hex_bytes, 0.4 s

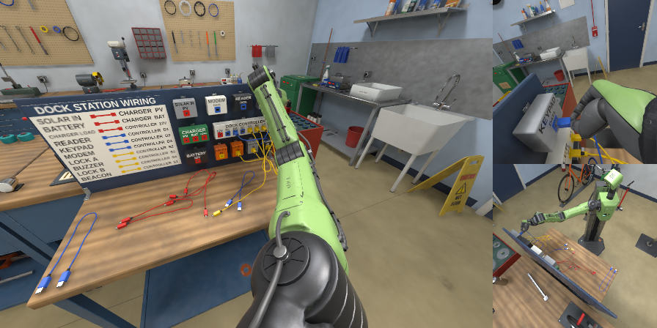R 115 216 769, -16 69 71, 98 3 19, 0, tips 11 41 122, 16 54 124, 7 45 63, -10 43 56. Base. Head -60 36. Camera 552, 0 58 82, 100 0 0

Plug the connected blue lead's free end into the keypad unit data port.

81A7E68017E18AC861FFF8008008008008008008008008008008008007FD8007FD800800
